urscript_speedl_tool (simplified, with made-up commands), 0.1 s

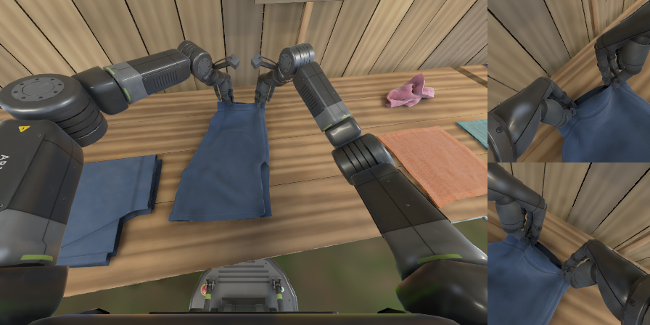R 58 394 554, -23 97 -8, -22 2 98, 0, tips 17 37 124, 22 50 126, 6 50 126, -12 47 122, -27 49 110. L -54 393 560, 22 97 -5, -19 -1 -98, 0, tips 15 -38 123, 21 -48 125, 3 -47 125, -12 -47 122, -27 -49 110. Base. Head 0 47. Camera 1263, 0 83 56, 100 0 0

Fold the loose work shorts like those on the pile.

right: speedl(in_tool([0.048, -0.062, -0.119, -0.24, -0.01, -0.05]), a=5)
right: rq_move(255)
right: set_thumb([0.000, 0.000, 0.000])
right: set_index([0.000, 0.000, 0.000])
right: set_middle([0.000, 0.000, 0.000])
right: set_ring([0.000, 0.000, 0.000])
right: set_little([0.000, 0.000, 0.000])
left: speedl(in_tool([0.046, 0.059, -0.118, 0.17, 0.02, 0.04]), a=5)
left: rq_move(255)
left: set_thumb([0.000, 0.000, 0.000])
left: set_index([0.000, 0.000, 0.000])
left: set_middle([0.000, 0.000, 0.000])
left: set_ring([0.000, 0.000, 0.000])
left: set_little([0.000, 0.000, 0.000])
set_base([0.000, 0.000, 0.00])
set_head([0.00, 0.00])
